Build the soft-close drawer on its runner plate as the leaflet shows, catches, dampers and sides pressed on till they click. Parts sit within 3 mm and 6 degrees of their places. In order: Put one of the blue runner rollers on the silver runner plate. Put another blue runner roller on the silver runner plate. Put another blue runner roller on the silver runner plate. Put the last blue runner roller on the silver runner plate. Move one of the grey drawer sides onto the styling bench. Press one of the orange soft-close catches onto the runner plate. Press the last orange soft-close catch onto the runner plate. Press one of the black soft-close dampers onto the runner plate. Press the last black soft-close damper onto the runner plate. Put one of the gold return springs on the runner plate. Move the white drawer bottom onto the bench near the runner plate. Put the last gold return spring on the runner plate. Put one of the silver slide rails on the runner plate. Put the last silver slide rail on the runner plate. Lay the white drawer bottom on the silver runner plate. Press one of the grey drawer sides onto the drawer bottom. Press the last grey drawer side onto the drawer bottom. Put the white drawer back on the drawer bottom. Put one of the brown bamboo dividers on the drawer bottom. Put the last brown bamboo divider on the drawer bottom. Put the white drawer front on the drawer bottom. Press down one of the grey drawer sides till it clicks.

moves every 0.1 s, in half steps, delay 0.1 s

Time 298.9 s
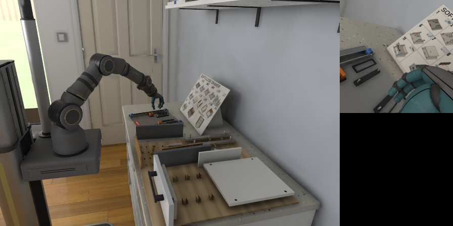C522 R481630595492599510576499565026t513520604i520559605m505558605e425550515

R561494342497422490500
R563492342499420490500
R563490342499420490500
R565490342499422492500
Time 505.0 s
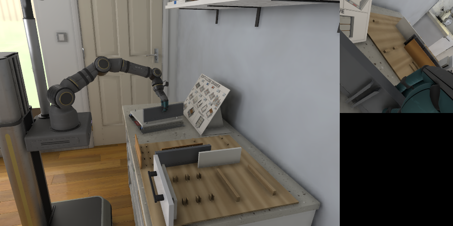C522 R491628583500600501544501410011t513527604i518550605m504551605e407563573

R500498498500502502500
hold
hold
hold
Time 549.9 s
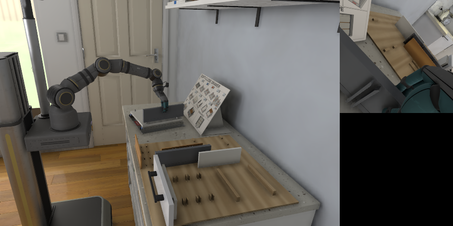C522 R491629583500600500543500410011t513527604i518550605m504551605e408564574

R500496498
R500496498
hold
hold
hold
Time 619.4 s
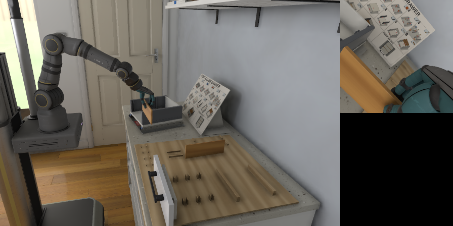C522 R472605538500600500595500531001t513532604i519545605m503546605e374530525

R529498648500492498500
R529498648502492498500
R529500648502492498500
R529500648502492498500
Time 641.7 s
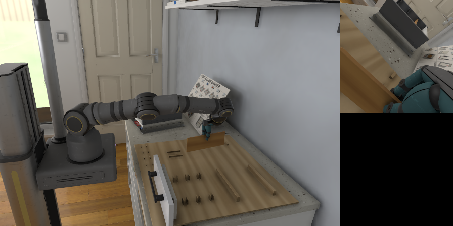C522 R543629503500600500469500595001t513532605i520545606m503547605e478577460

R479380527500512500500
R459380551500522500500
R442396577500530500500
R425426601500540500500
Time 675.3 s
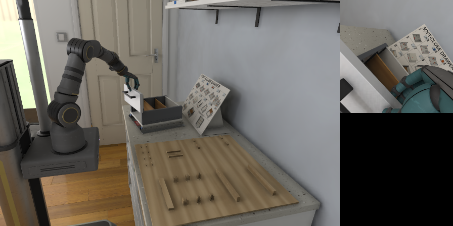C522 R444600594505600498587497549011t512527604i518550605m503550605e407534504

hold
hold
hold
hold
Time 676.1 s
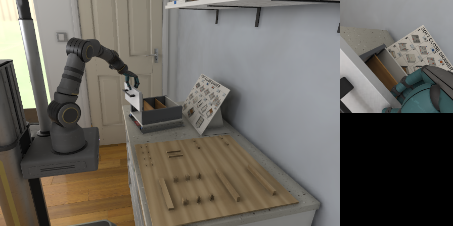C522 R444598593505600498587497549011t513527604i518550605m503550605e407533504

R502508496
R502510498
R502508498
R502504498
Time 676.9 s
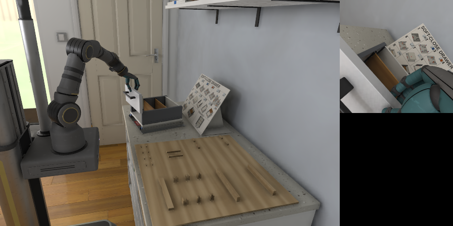C522 R445601593505600498588496548011t513527604i518550605m503550605e407534504

R502498500
R504498500
R504502500
R502502500
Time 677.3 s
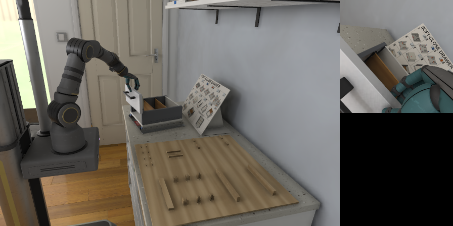C522 R445601593505600498588496548011t513527604i518550605m503550605e407534504

R500504500
R500504500
R500502500
hold
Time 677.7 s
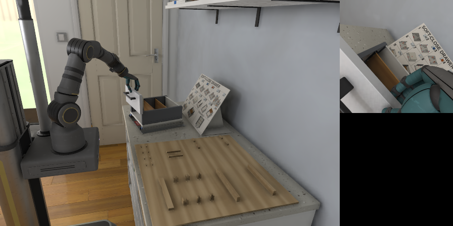C522 R445602593505600498588496548011t513527604i518550605m503550605e407534505

hold
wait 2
R502496498
R502500500
R502502500
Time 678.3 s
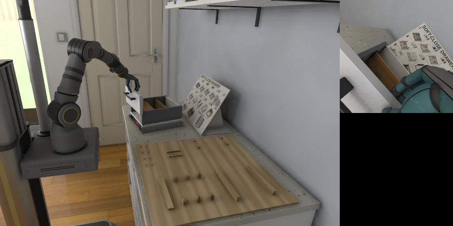C522 R445603593505600498588496548011t513527604i518550605m503550605e407534505

R500504500
hold
R500500498
R502500498
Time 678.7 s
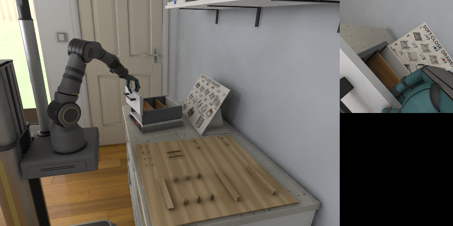C522 R445604594505600498588496548011t513527604i518550605m503550605e407534505

R502500498
R500500498
R498500498
R500500498
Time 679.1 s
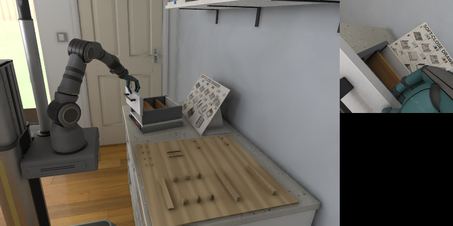C522 R445605594505600498588496548011t513527604i518550605m503550605e408534505

R502502498
R502502498
R502504498
hold
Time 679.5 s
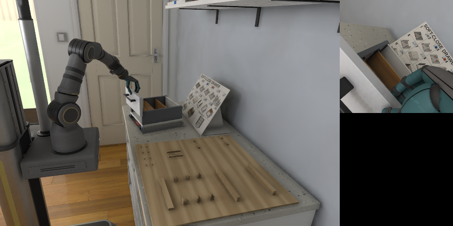C522 R445606594505600498588496548011t513527604i518550605m503550605e408535506

hold
hold
hold
R501508494504500502500
R503520492508500503500
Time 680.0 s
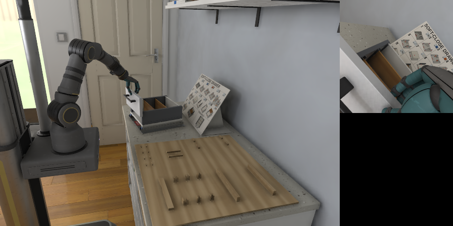C522 R445606594505600498588496548011t513527604i518550605m503550605e408535506

R503534490
R503540494
R502544496
R502544498
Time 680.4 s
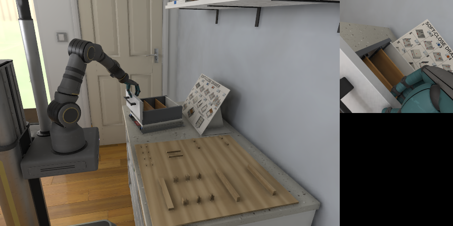C522 R445611593504600502588496548011t513527604i518550605m503550605e408535506

R502544498
R502542498
R502540498
R500532498
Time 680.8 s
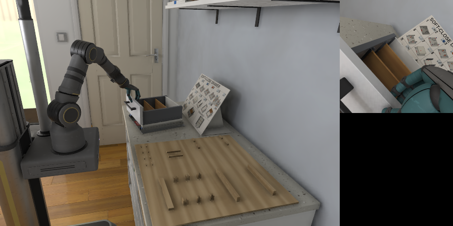C522 R445618593504600502588496548011t513527604i518550605m503550605e409536508

R500518498
R500508498
hold
hold
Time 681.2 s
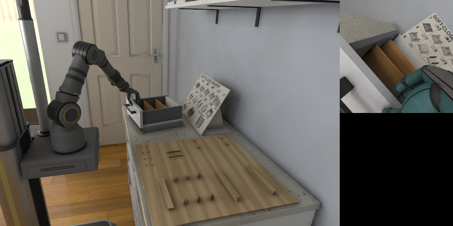C522 R445623593504600502588495548011t513527604i518550605m503550605e410537510

hold
R502496498
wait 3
R502500498t500512496i499494498m500493497
Rt500502500i500499500m500499500
Rt500499500i500501500m500501500
Rt500499500i500502500m500502500
Rt500499500i500502500m500502500
Rt500498500i500503500m500503500
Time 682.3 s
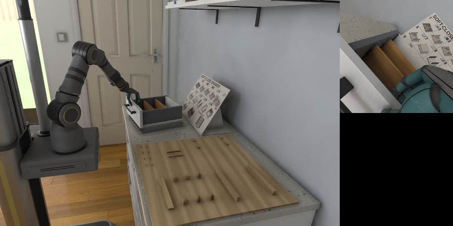C522 R445623593504600502588495548015t513524605i518552605m503551605e410537510

Rt500495500i500505500m500505500
Rm500505500
Rt500498500
hold
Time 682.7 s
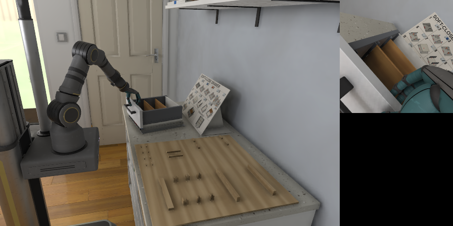C522 R445623593504600502588495548024t513520605i518557605m503556605e410537510

R500494500
R502484498
R502468498i499500500
R502452498t499500500
R502448498
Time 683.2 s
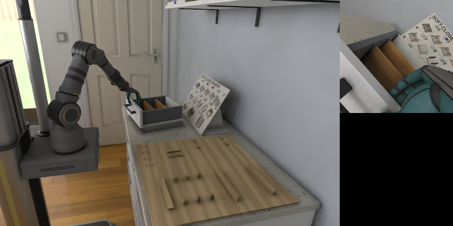C522 R445621593504600502588495548024t513521605i518557605m503557605e409537509

R500460498
hold
hold
hold
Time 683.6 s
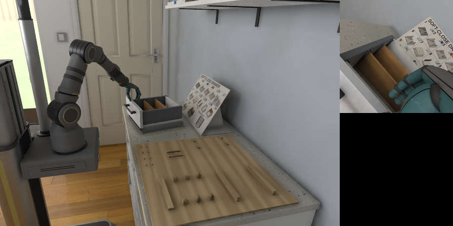C522 R445615593504600502588495548024t512520605i517557605m503557605e408535507

hold
hold
B504506500
B513517499
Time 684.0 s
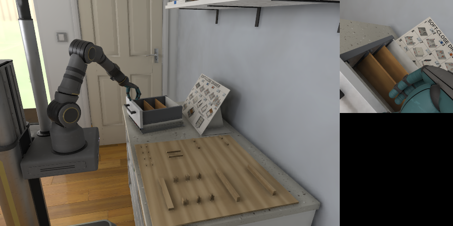C522 R445614593504600502588495548024t512520605i517557605m503557605e408535507

B523530499
B528537499
B527536499
B521528499
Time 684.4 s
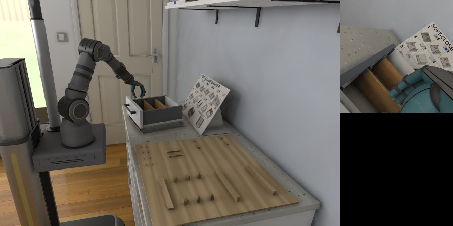C522 R452615607504600502588496548024t512520605i517557605m503557605e413535519

B511515499
hold
hold
R500498498
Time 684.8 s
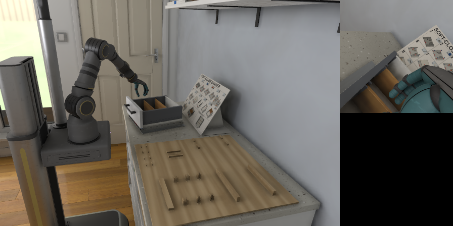C522 R454614613504600502588495547024t512520605i517557605m503557605e417535527

R502502502500498500500
hold
R502498498
hold
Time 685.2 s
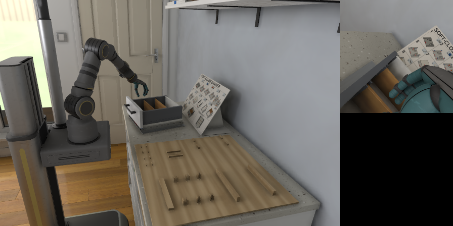C522 R454615613504600502588495548024t512520605i517557605m503557605e417535527

hold
R515500525500502502500t500506500i500495500m500496500
R528502551498504502500m500495500
R543504580498506504500t500506500i500495500
R549506593497508506500t500505500i500494500m500495500
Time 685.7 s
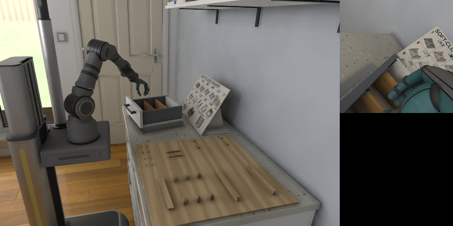C522 R457615617504600501588496547016t512525605i517553605m503554605e419537530

R548504589499508506500t500505500i500495500m500495500
R541504576499506506500t500505500i500495500m500495500
R528502549t501505499i500496499m500498500
Rt500502500i500499500m500498500
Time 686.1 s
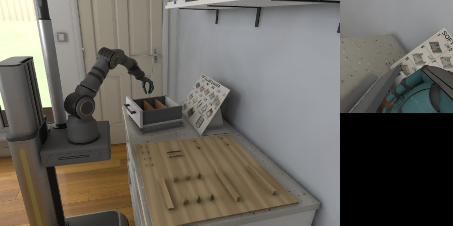C522 R463615631500600499590500544005t513530605i517548606m503548605e425547541

hold
hold
hold
hold
R502512498t500505500i500494500m500495500
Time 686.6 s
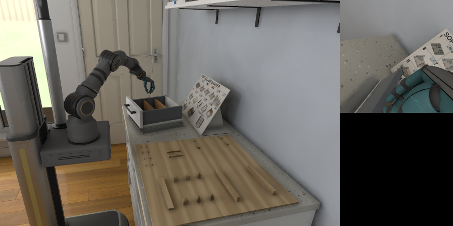C522 R464616633500600500590500544003t513532605i517547606m503547605e426551544

R504526500502502498500
R504536500t500503499i500497499m500499500
R502534500t501508498i500494498m500497499
R500524498t500506498
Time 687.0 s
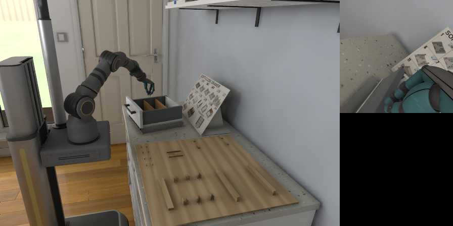C522 R465619633500600500590499543000t512534605i517543606m503543605e426551545

Rt501507498i500497499
Rt501505499i500498500
hold
hold
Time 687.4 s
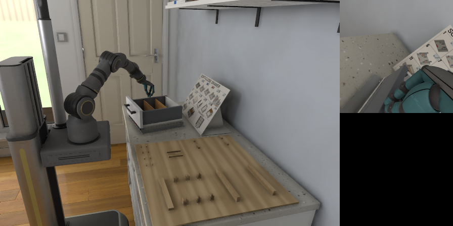C522 R465622633501600500590499543000t512535605i518542606m503542605e426552545

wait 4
R502502498
R502506500
R502510498
R502510500t500503499i500497499
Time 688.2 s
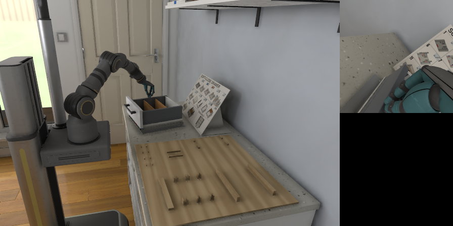C522 R465622633501600500590499543000t512536605i518543606m503542605e426552545

R500510498
R500512498t501504498
R502516498t501508497i499494498m501498499
R502520498t502510496i498493497m501497499
